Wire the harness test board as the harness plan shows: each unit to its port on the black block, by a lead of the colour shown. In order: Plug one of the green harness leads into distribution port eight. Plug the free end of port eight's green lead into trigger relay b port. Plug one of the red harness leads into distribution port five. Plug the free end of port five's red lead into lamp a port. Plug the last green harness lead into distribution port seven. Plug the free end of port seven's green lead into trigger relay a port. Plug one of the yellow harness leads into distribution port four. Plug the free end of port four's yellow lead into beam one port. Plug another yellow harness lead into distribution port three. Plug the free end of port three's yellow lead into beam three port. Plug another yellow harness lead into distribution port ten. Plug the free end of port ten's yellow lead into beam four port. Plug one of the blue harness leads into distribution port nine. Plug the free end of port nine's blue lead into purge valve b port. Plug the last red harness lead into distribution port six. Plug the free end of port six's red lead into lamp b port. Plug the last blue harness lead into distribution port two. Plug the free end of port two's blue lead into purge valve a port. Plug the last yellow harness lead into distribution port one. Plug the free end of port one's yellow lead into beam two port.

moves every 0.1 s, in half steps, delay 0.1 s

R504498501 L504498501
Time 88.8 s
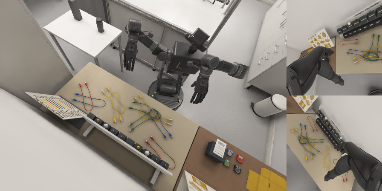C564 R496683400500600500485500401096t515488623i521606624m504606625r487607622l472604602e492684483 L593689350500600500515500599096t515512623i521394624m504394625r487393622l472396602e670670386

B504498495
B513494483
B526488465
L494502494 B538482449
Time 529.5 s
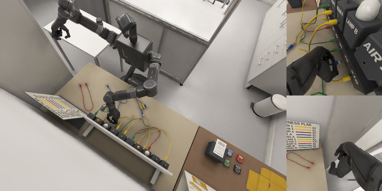C564 R377680439511596475409500459013t517527606i517566608m506544574r490540566l479539559e375688515 L457770321460585465415480548002t517465606i519443608m507455562r490458556l478458551e528708367

L495496490508502496500
L495496490
L494498492
L495498490
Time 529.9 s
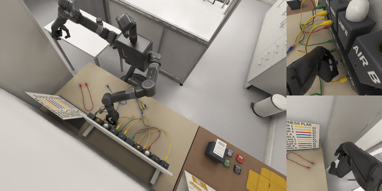C564 R377680439511596475409500459013t517527606i517566608m506544574r490540566l479539559e375688515 L455770319461587468415480548002t517465606i519443608m507455562r490458556l478458551e526708367

L495498490
L494496492
hold
hold
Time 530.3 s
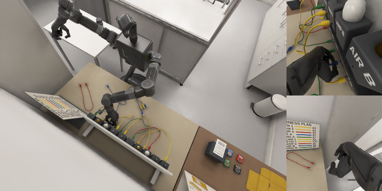C564 R377680439511596475409500458013t517527606i517566608m506544574r490540566l479539559e375688515 L455770318462587468415480548002t517465606i518443608m507455562r490458556l478458551e525709367

hold
hold
L496498492
L493498489
L492498487
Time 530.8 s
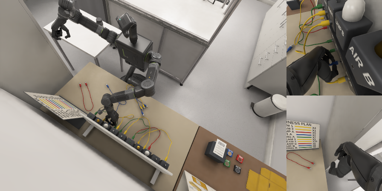C564 R377680439511596475409500458013t517527606i517566608m506544574r490540566l479539559e375688515 L455771318461587468415480548002t516465606i518443608m507455562r490458556l478458551e524709367

L490496486
L488496485
L489498488
hold
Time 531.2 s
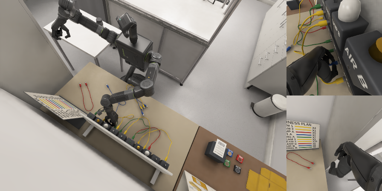C564 R377680439511596475409500458013t517527606i517566608m506544574r490540566l479539559e375688515 L454771317462587468414480548001t516465606i518443608m507455562r490458556l478458551e523710368

hold
hold
L496498492t503485492i503516490
L498498495t501495498i501506497
L501498498t500501500i499500500
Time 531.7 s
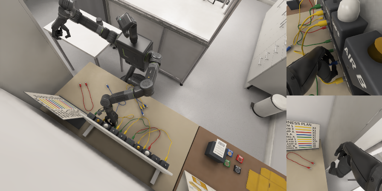C564 R377680439511596475409500458013t517527606i517566608m506544574r490540566l479539559e375688515 L454771317461587468415479548001t515465605i519442609m507455562r490458556l478458551e523710368

L502498501t500502500i499499500
L503498503t501502501i500499500
L504494506t501503500i500498500
L513476517502502501500t500506500i499493499m500501502r500501501l500501501
